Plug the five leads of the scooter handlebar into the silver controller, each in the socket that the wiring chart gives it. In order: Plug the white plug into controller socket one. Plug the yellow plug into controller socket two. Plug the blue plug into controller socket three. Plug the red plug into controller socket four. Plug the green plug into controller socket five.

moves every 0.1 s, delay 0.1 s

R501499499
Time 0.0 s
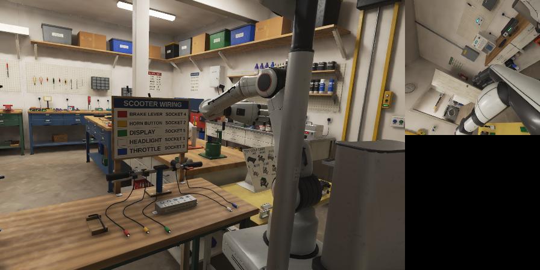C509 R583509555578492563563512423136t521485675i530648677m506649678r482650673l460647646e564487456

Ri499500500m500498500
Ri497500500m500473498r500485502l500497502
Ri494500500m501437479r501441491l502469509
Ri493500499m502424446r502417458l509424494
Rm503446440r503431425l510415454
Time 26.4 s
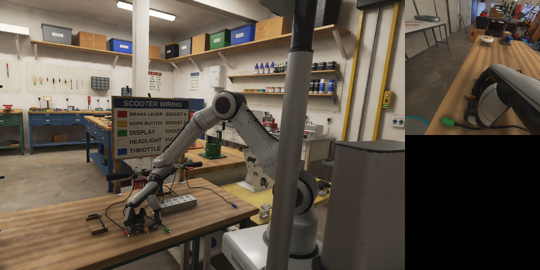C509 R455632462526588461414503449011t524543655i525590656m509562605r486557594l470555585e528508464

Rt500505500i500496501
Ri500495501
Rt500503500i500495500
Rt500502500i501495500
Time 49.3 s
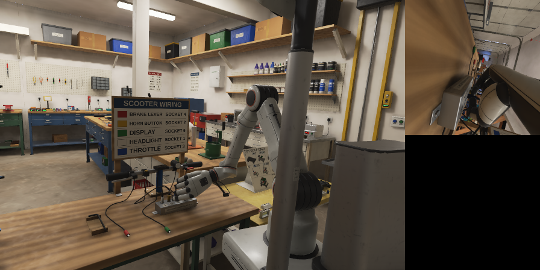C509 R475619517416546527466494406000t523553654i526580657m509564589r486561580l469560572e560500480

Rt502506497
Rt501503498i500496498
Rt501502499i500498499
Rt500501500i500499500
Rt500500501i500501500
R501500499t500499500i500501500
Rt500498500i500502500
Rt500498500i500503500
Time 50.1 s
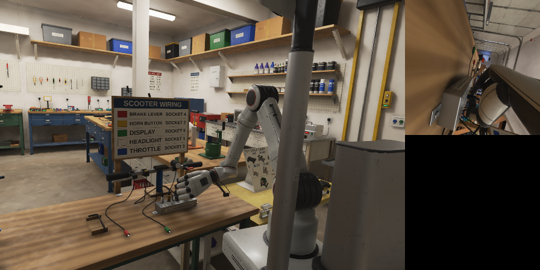C509 R476619517416546527466494406000t522551655i526581657m509564589r486561580l469560572e560500480

R502499499t500494500i499506500m500499503r500499502l500499502
R506497498t501493500i499507500m500499508r500500505l500500504
R510496496t501495500m500499508r500497508l500498505
R514493492498500499500t502498500m500500509r500499504l501497508
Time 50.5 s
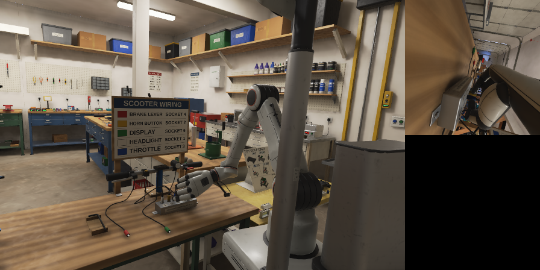C509 R477619516416546527466494406009t523545654i525588657m509563595r486561583l469559575e561500479

R515491489497501496500m499499508r500496506l501498505
R512489487494503492500m500498506r500497505
R507489487491505488500m500500503l500500502
R502489486490505486500m500500502r500500503l500500502
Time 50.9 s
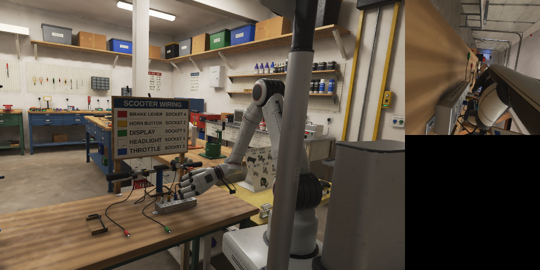C509 R483616512421555527462490408010t525544654i525590657m509561604r486556591l469557581e564495474

R499490484490505486500r500501502
R495491483490505486500r500501502l501499501
R491491482490505487500l501499501
R486492480490505487500l501499501
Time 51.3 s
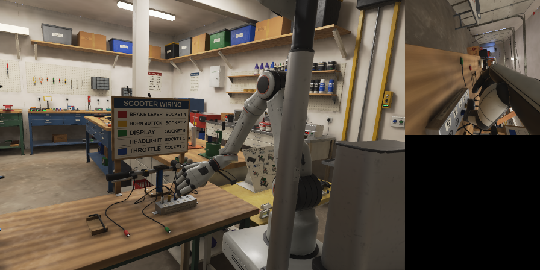C509 R482613505437574523452487413011t525544654i525590657m509561605r486557593l470556583e565489461

R483493478489505487500
R479494478489504487500
R476495477490504487500
R473497476490505487500
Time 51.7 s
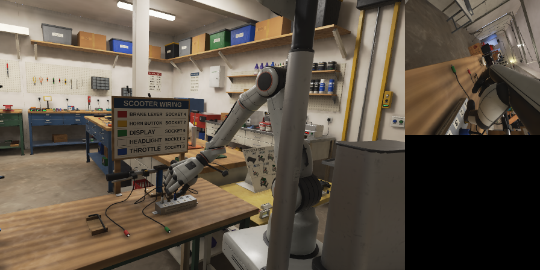C509 R475611495456589514443485419011t525544654i525590657m509561605r486557594l470556584e563487454

R472498475490505487500
R470499475489505488500
R468501475489505488500
R467503475490505488500
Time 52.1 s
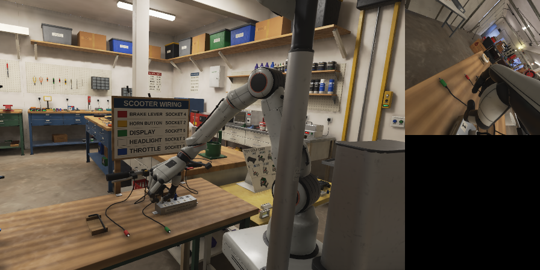C509 R463611483477597503434487426010t525544654i525590657m509561605r486557594l470556584e556488453

R466505475490505488500
R466506476490506488500
R468507478490506488500
R470509480489505488500
